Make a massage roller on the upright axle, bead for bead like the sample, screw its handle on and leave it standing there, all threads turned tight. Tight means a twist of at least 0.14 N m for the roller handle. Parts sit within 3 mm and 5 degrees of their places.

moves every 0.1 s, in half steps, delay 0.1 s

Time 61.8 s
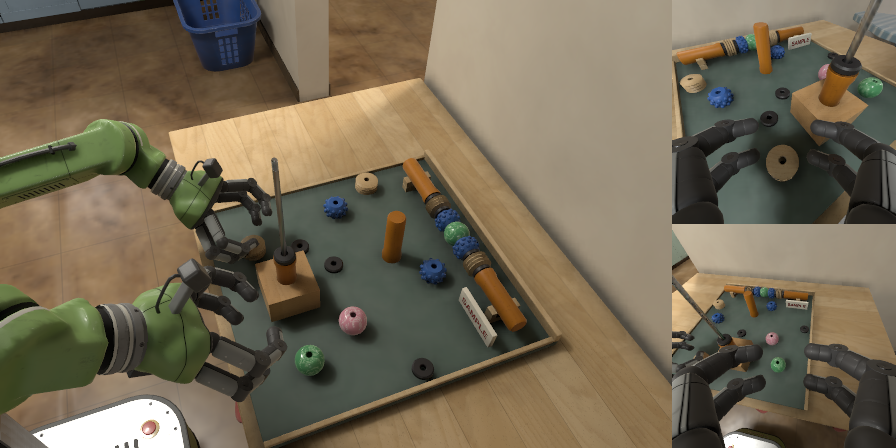C549 R482628324568560543553500415040t518472631i518528630m482528630r482472630e371613273 L471666387581556482477500403052t518534633i518466633m482466633r482534633e350627369

hold
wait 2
L502500501
hold
hold
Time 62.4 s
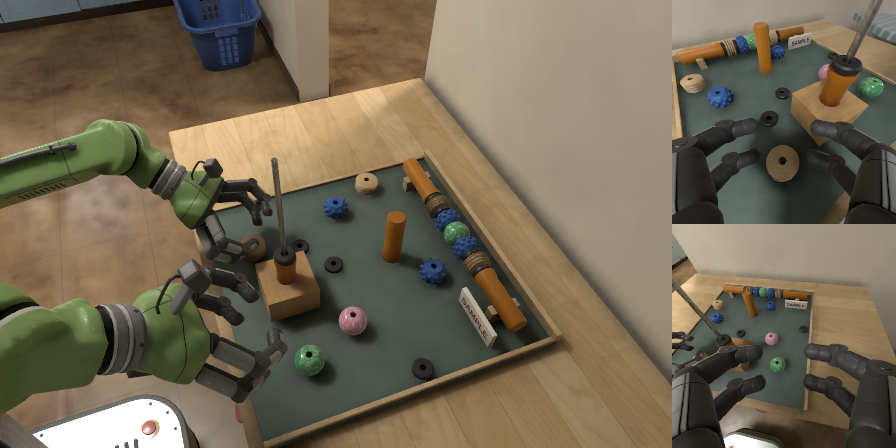C549 R482628323568560542553500415040t518472631i518528630m482528630r482472630e371613272 L472666387581556482477500403052t518534633i518466633m482466633r482534633e350627369

hold
L499510502
L501522502
L501530502
L502532501
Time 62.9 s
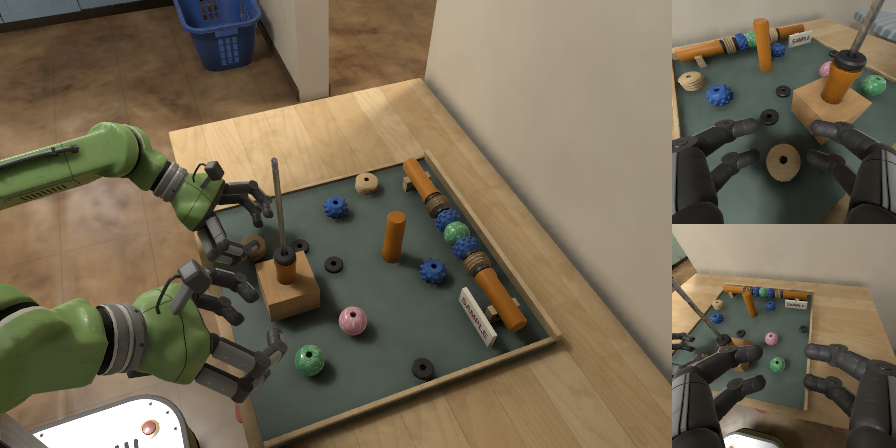C549 R482628323568560542553500415040t518472631i518528630m482528630r482472630e371613272 L472668388581556482477500403052t518534633i518466633m482466633r482534633e351628369

L500528500
L500520500
L498510499
hold
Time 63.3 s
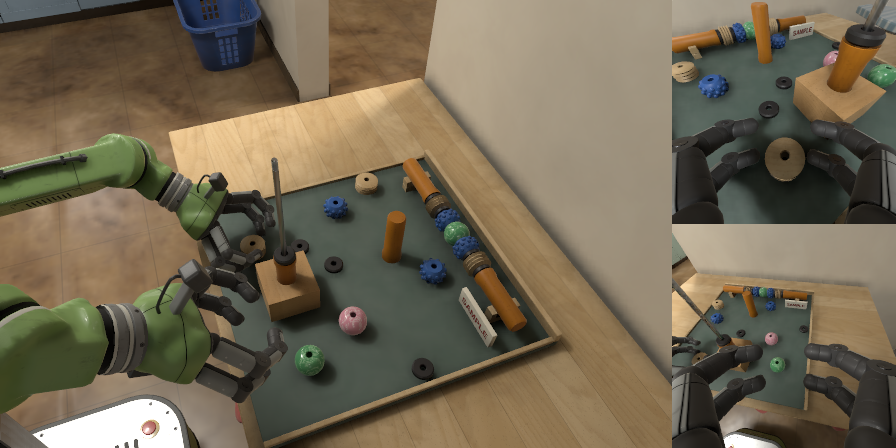C549 R482628324568560542553500415040t518472631i518528630m482528630r482472630e371613272 L472674388581556481477500403052t518534633i518466633m482466633r482534633e352628369

hold
hold
Lt500497497i500503497m500503497r500498497
Lt500491497i500508497m500508497r500492497
Lt500499499i500501500m500501500r500499500
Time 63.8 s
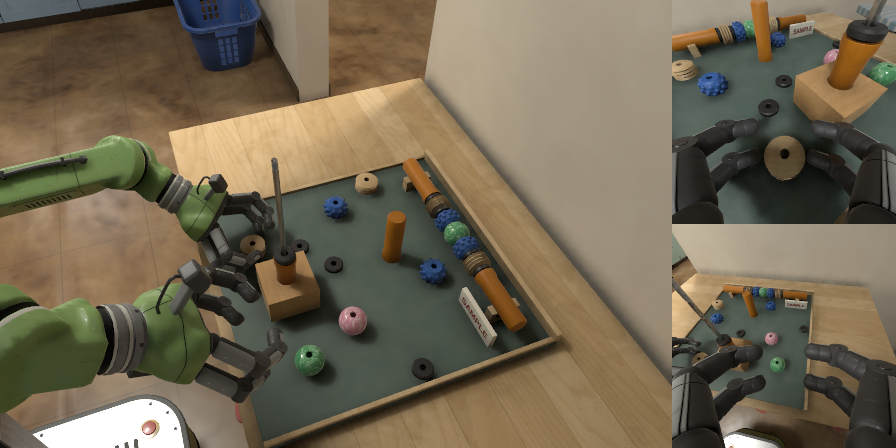C549 R482628323568560542553500415040t518472631i518528630m482528630r482472630e371613272 L472674388581556482477500403050t518533633i518467633m482467633r482533633e351628369

Lt500499499i500503499m500503499r500496499
Lt500494500i500502500m500502500
Li500506499m500506499r500494499
Lt500494500r500495500
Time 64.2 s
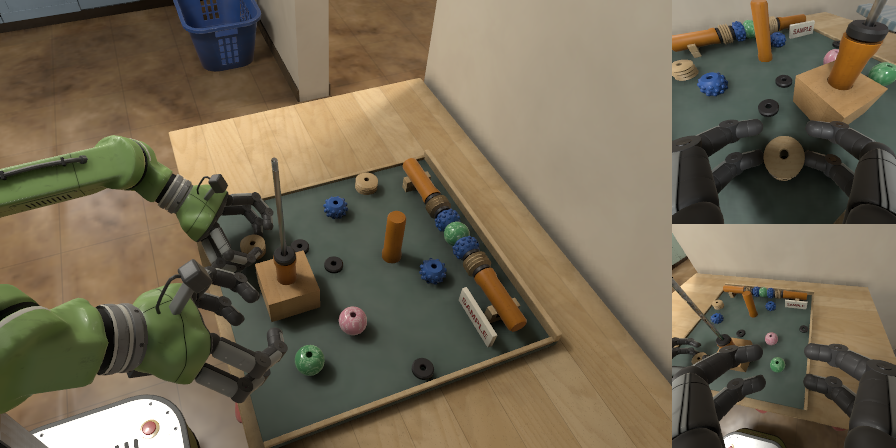C549 R482628323568560542553500415040t518472631i518528630m482528630r482472630e371613272 L472674388581556482477500403038t518526631i518472631m482472631r482528631e351628369

Li500505500m500502500r500498500
Lt500502499i500502498m500504498r500497498
Lt500500498i500505497m500508496r500493496
Lt500498498i500507496m500510495r500490496
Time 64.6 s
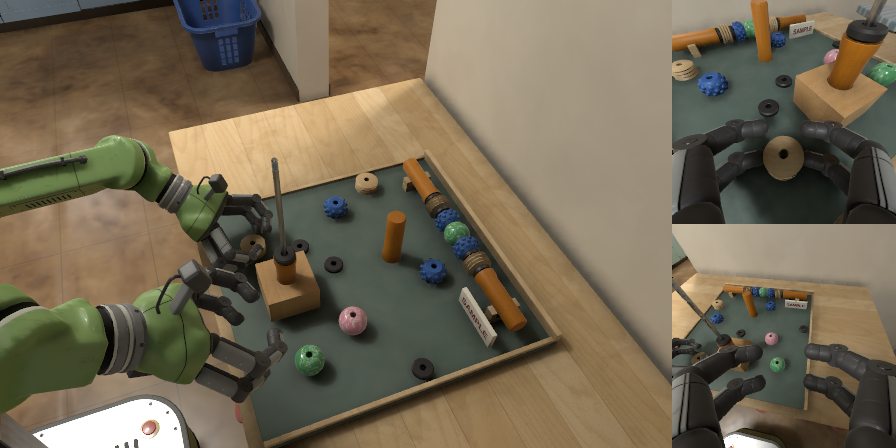C549 R482628323568560542553500415040t518472631i518528630m482528630r482472630e371613272 L472674388581556482477500403030t518523630i518477630m482474631r482527631e352628369

L500498500m500510496
L500486500
L501470498i500501500m500509497
L499448496
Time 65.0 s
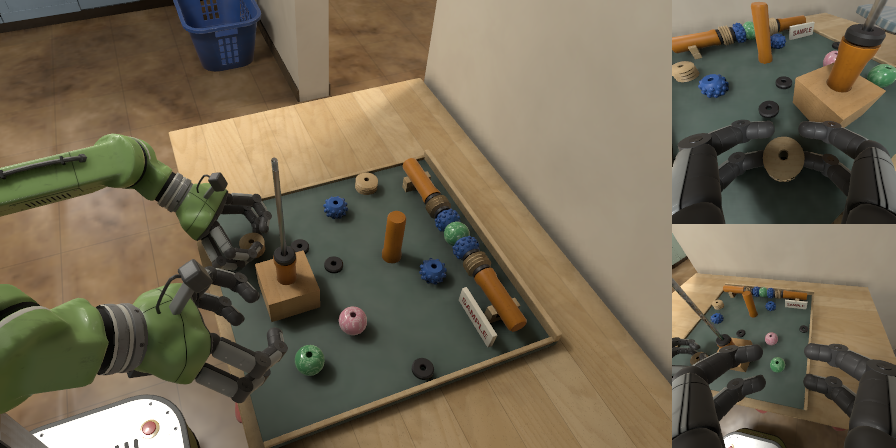C549 R482628324568560542553500415040t518472631i518528630m482528630r482472630e371613272 L472673388581556482477500403022t518521629i518483627m482474630r482526630e351628369

L500430492
L502408486
L504394480r500492497
L505388476i500499500m500508497
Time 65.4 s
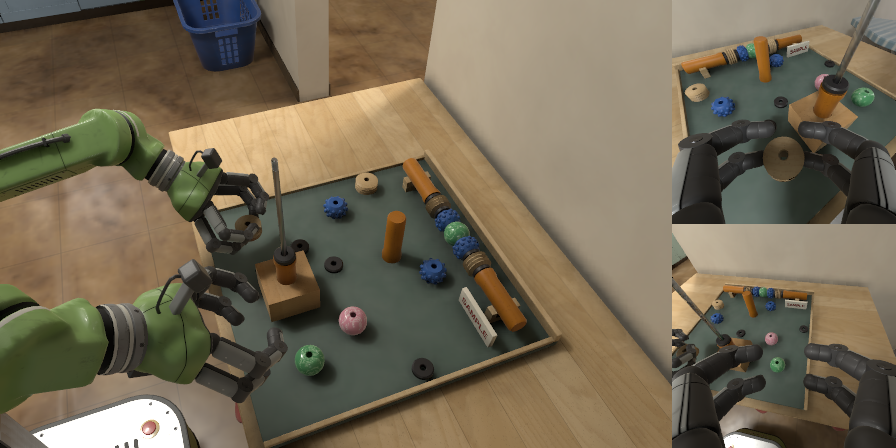C549 R482628324568560542553500415040t518472631i518528630m482528630r482472630e371613272 L472657386581556482478501403022t518521628i518483627m482474630r482526630e350626369

L508390473i500499501r500493498
L509390469t500501501m500507498
L509388469t500501500i500499501
L507390469498498499500i500499500
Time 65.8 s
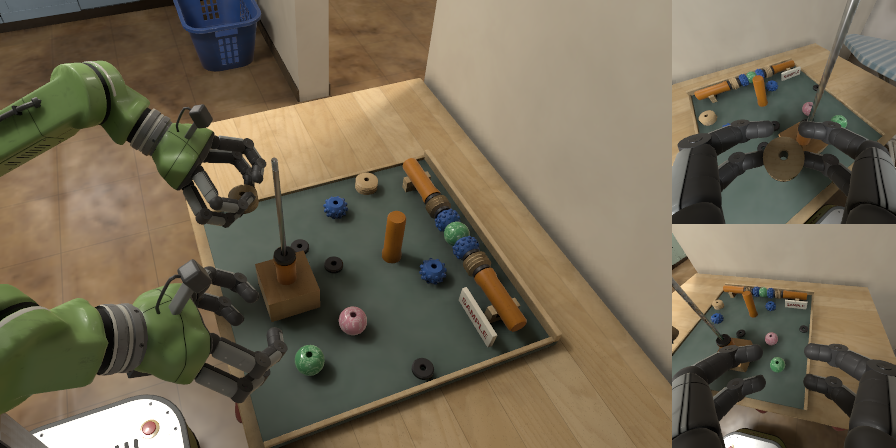C549 R482628323568560542553500415040t518472631i518528630m482528630r482472630e371613272 L474634380581556482478501403023t518521629i518482628m482474630r482526630e352624372

L508392467498496499500t500501500i500499500r500494498
L508392465500494500500i500499500
L506394464500494500500r500493498e554486514
L505408470t500499500i500501500m500508497r500492497
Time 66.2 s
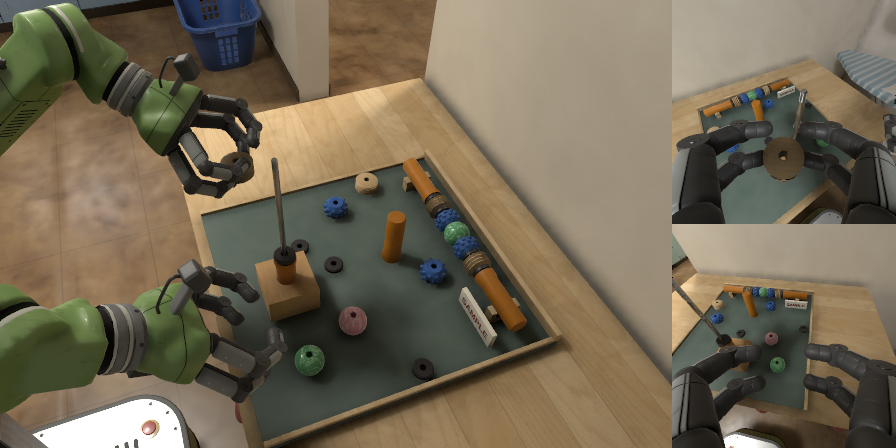C549 R482628323568560542553500415040t518472631i518528630m482528630r482472630e371613272 L475612373581556484481500402025t518522629i518481628m482474630r482526630e359620375

L503428476500496500500m500509497
L503452484i500502499
L501470490
L500486494
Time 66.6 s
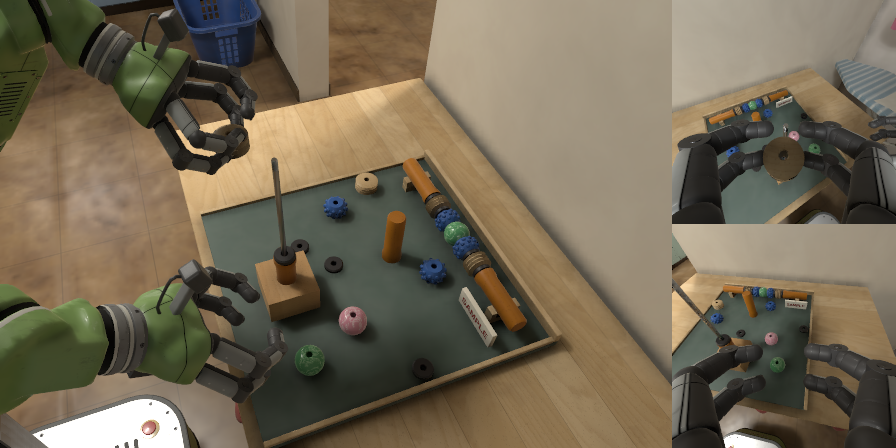C549 R482628323568560542553500415040t518472631i518528630m482528630r482472630e371613272 L476599369582556487483500401023t518521629i518482628m482474630r482526630e369617376

L499494498i500499500m500508497
hold
Li500499501r500493498
hold
Lt500501500
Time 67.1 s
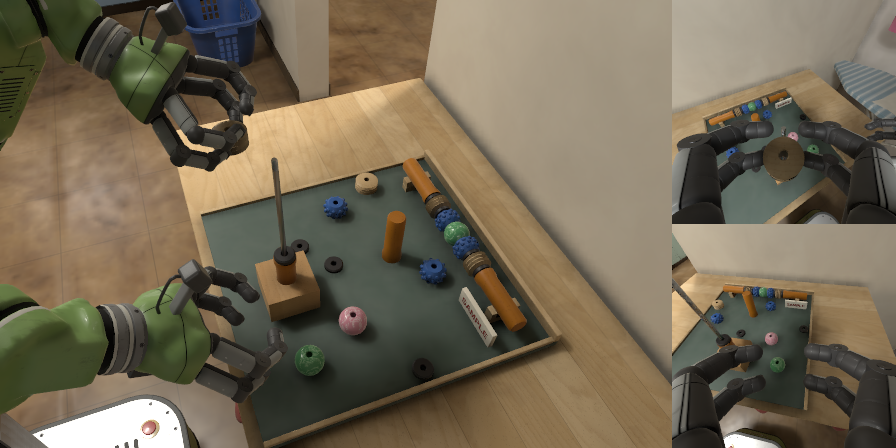C549 R482628323568560542553500415040t518472631i518528630m482528630r482472630e371613272 L476598368582556486483500401023t518521629i518482628m482474630r482526630e370616376

L504500499m500507498
L515500498i500499500
L526500495
L538498492m500507497
L542500493i500501500m500508497
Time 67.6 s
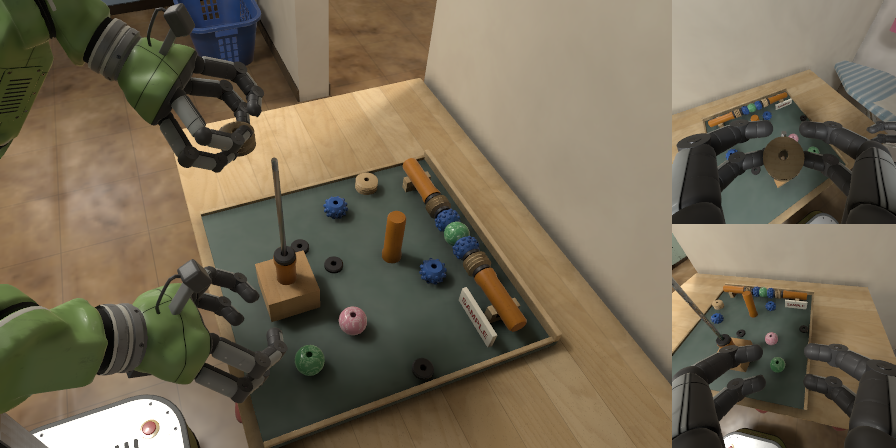C549 R482628323568560542553500415040t518472631i518528630m482528630r482472630e371613272 L479598368582556486483500401025t518522629i518481628m482474630r482526630e373616376

L540500493t500499500r500492498
L531504494i500502499m500509497r500492497
L520504495
L509508498
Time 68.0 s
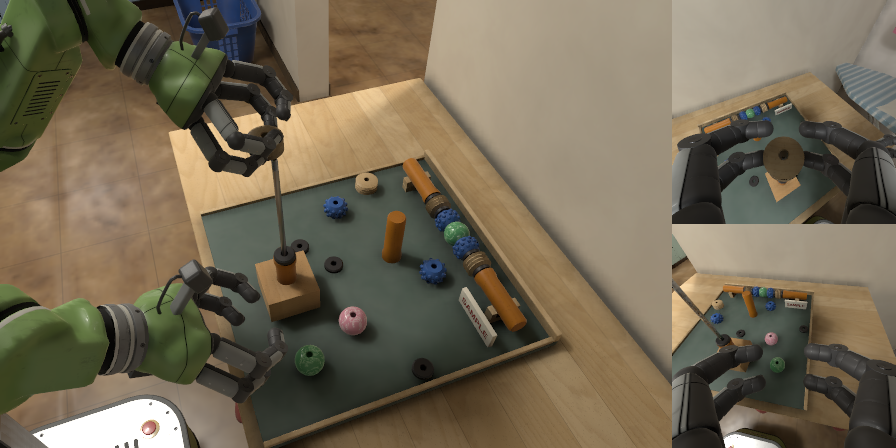C549 R482628323568560542553500415040t518472631i518528630m482528630r482472630e371613272 L487598367581556486483500401023t518521629i518482628m482474630r482526630e379615376

L500512500i500499500m500508497
L498516501
L498516501t500501500r500493497
L498512499r500493498
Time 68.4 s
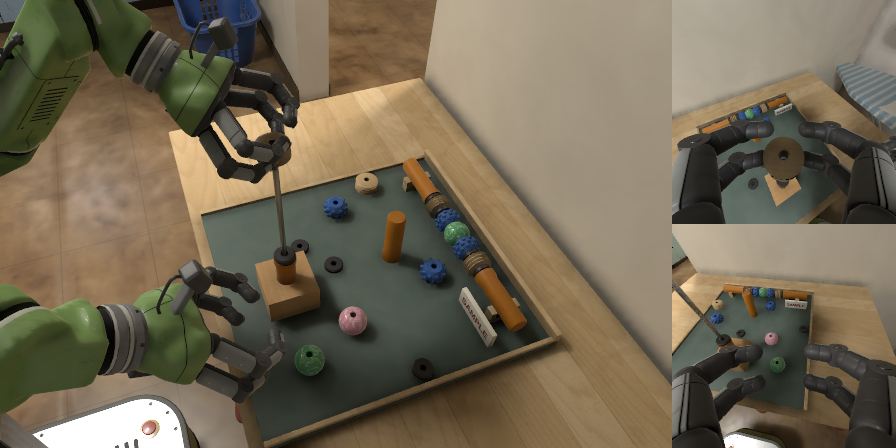C549 R482628323568560542553500415040t518472631i518528630m482528630r482472630e371613272 L489601366582556486483500401023t518521629i518482627m482474630r482526630e379616376

L498506499m500507498
hold
Lm500508497
Lr500492497
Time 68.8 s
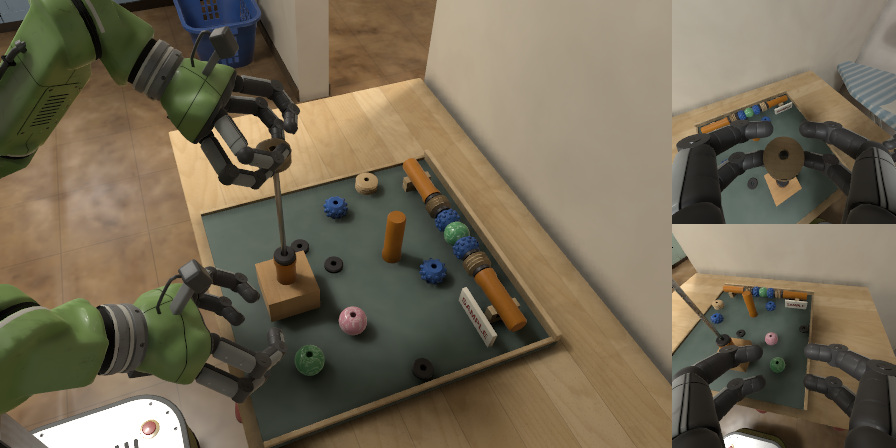C549 R482628323568560542553500415040t518472631i518528630m482528630r482472630e371613272 L488603366582556486483500401024t518522629i518482627m482474630r482526630e378617376

L498512499t500499500
L500534500i500501500
L500558500
L498574501
L498584501
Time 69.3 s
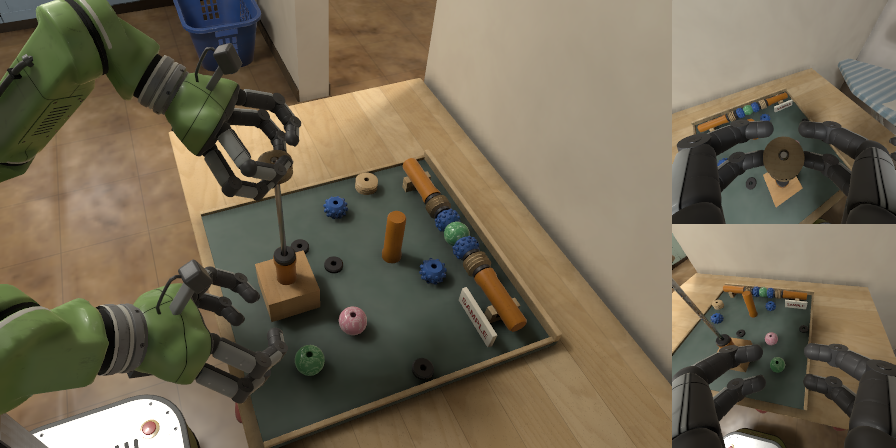C549 R482628323568560542553500415040t518472631i518528630m482528630r482472630e371613272 L489607366582556486483500401023t518521629i518482627m482474630r482526630e375619376

L498588501
L498586499t500501500i500499500
L498588499r500493497
L498584499i500499501m500507497r500493498
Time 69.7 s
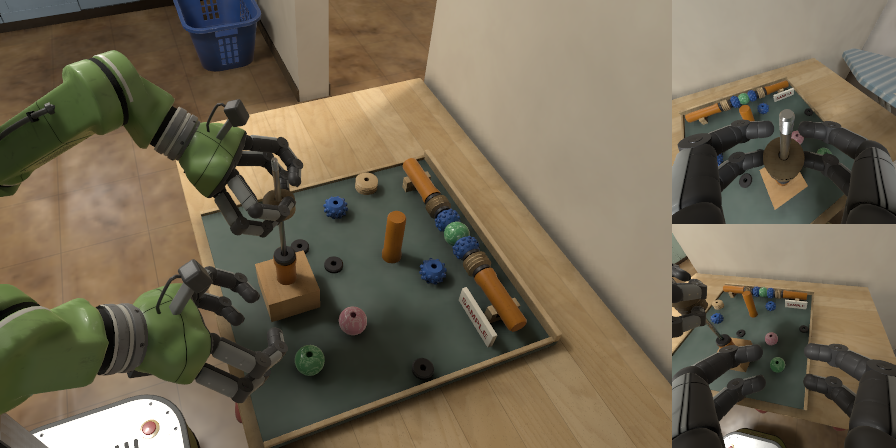C549 R482628323568560542553500415040t518472631i518528630m482528630r482472630e371613272 L489624367582556486483500401022t518521629i518482627m482474630r482526630e367623377

L498580499
L498568499m500508497
L500550500i500501500r500492497
L500530500
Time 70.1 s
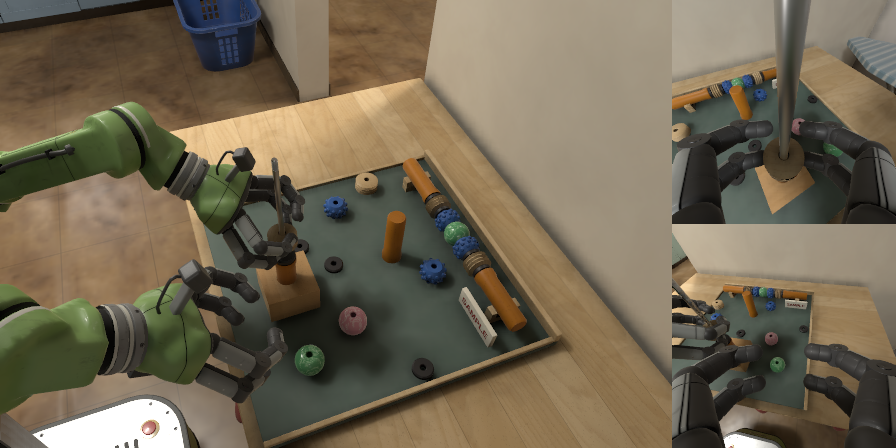C549 R482628323568560542553500415040t518472631i518528630m482528630r482472630e371613272 L489643366582556486483500401025t518522629i518481628m482474630r482526630e362625377

hold
hold
hold
Li500498500m500506498r500494498
Lt500504501i500493501m500501499r500499499
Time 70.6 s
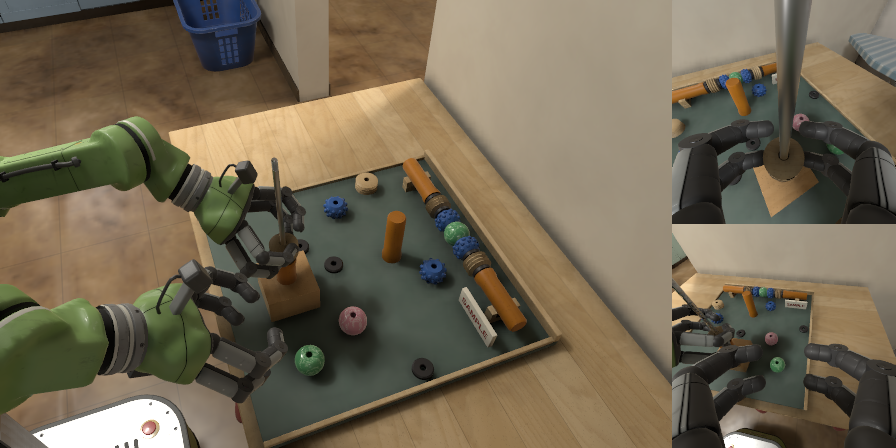C549 R482628323568560542553500415040t518472631i518528630m482528630r482472630e371613272 L489647366582556486483500401024t518522629i518482628m482474630r482526630e362626377

Lt500509502i500488503m500495501r500505501
Lt500510502i500487503m500494501r500506501
Lm500493501r500506501
Lt500503501m500496501
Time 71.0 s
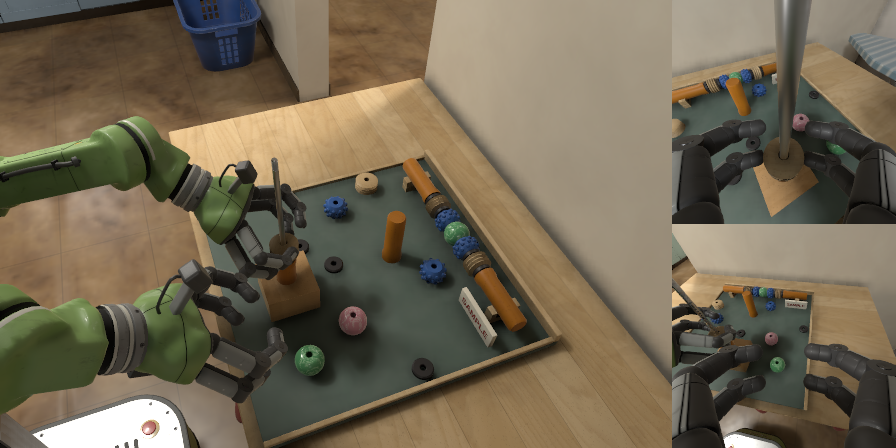C549 R482628323568560542553500415040t518472631i518528630m482528630r482472630e371613272 L489647366582556486483500401037t518528630i518474630m482472631r482528630e362626377

hold
L496500501
L482498503500502500500
L467498505500506500500
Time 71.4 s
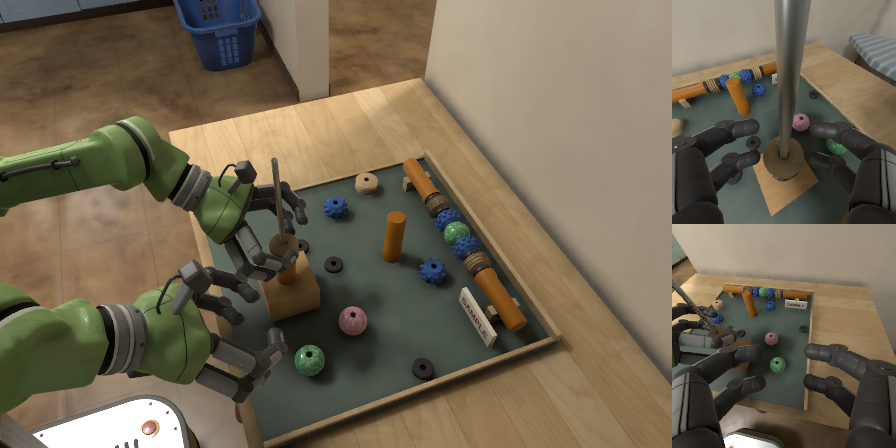C549 R482628323568560542553500415040t518472631i518528630m482528630r482472630e371613272 L488647366582556486483500401049t518533631i518468631m482467632r482533631e362626377

L462496503500514500500
L466498502500522500500
L477498501500532500500
L488500499498538499500
